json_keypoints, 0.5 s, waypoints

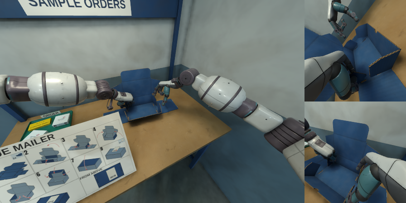R 787 -15 125, -19 35 -92, 85 53 3, 63, tips 22 2 153, 22 115 155, 9 54 93. L 780 224 47, 28 17 -94, -55 84 -1, 0, tips 23 -46 132, 28 -65 136, 9 -56 78. Base. Head 3 40. Camera 224 4 566, 77 4 -64, 5 -100 0
{"right": {"points": [809.3, -56.7, 235.1, 751.9, -36.6, 123.7, 821.7, 7.4, 126.3], "thumb": [21.5, 1.5, 153.4], "index": [21.8, 114.5, 154.5], "middle": [8.8, 54.4, 92.6]}, "left": {"points": [745.5, 203.0, 160.0, 774.2, 232.0, 46.7, 785.2, 215.3, 47.0], "thumb": [22.9, -46.3, 131.8], "index": [27.7, -64.5, 135.9], "middle": [9.0, -56.3, 78.0]}, "base": [0.0, 0.0, 0.000], "head": [0.051, 0.698]}

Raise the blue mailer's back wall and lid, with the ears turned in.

{"right": {"points": [815.4, -120.4, 186.3, 752.2, -62.6, 92.7, 830.3, -36.2, 92.6], "thumb": [21.3, 1.6, 153.4], "index": [21.7, 114.4, 154.5], "middle": [8.8, 54.4, 92.7]}, "left": {"points": [747.4, 203.7, 152.9, 774.8, 233.3, 39.5, 785.6, 216.5, 39.4], "thumb": [28.1, -63.7, 122.9], "index": [31.7, -47.6, 123.5], "middle": [9.0, -55.0, 78.9]}, "base": [0.0, -0.3, -0.001]}
